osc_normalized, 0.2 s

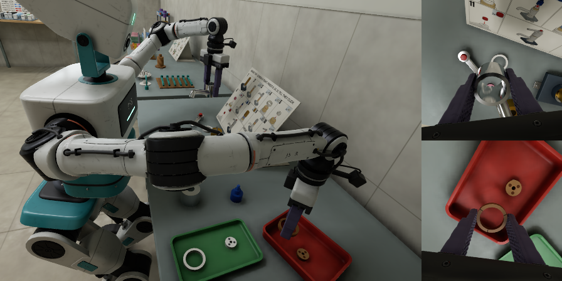R 599 -282 50, 0 0 -100, -54 -84 0, 51. L 417 305 179, 0 0 -100, 61 -79 0, 50. Base. Camera 329 -649 530, 10 84 -53, 99 -6 9

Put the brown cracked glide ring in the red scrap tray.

[-0.004, -0.005, -0.021, 0.000, 0.000, 0.000, 0.36, 0.000, 0.000, 0.000, 0.000, 0.000, 0.000, 0.37, 0.000, 0.000, 0.000]
